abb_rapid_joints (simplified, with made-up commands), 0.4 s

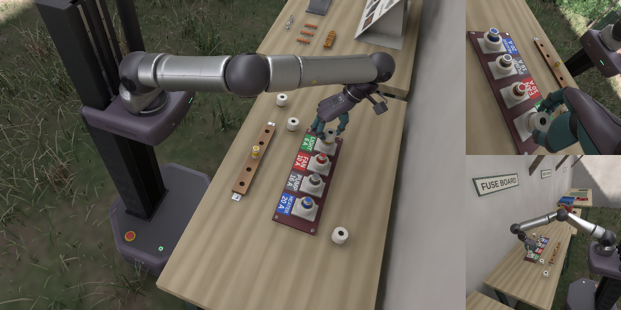R joints 6 70 61 51 -52 109 -172, 605 123 78, 14 8 -99, -86 -48 -16, 29, tips 16 26 124, 24 70 125, 6 69 125, -10 43 56, -22 42 51. Torso joints 655. Base. Camera 584 -614 848, -23 57 -79, 93 37 0
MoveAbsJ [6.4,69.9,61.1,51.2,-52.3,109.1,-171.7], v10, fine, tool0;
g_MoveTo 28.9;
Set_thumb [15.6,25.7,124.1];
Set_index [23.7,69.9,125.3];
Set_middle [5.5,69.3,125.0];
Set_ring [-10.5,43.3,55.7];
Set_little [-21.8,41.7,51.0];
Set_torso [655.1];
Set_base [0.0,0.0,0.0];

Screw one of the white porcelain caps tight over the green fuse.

MoveAbsJ [10.6,71.1,62.2,49.4,-39.3,102.9,-137.0], v50, fine, tool0;
g_MoveTo 13.9;
Set_thumb [16.6,44.7,119.1];
Set_index [22.7,59.9,123.3];
Set_middle [5.5,59.8,121.5];
Set_ring [-10.7,43.7,55.4];
Set_little [-21.0,40.8,51.7];
